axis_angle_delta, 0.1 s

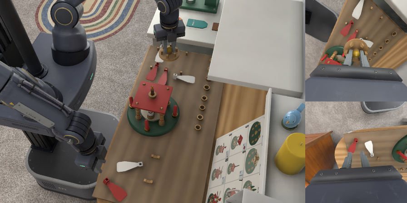R 371 -335 157, 14 0 -99, 0 100 0, 26. L 482 186 203, 1 0 -100, 88 47 1, 21. Base. Camera 672 -711 1106, -17 56 -81, 97 25 -3

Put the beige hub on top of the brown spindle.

right position: 0.0 0.0 0.0; rotation: 0.98 0.17 0.11 0.1
left position: -0.6 -5.9 2.8; rotation: -0.16 0.71 0.68 0.5; gripper: 1.6
base: 0.0 0.0 0.0
